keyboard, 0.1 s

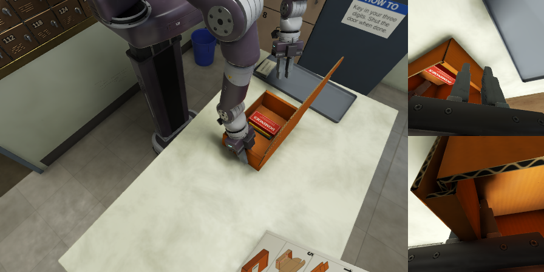R 140 696 321, 31 91 -28, 67 0 75, 17. L 296 596 618, 6 91 -42, 100 -2 10, 22. Base. Camera 1519, -1 86 51, 100 1 0

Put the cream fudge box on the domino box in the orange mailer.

R> x7 L> f4 w14 e4
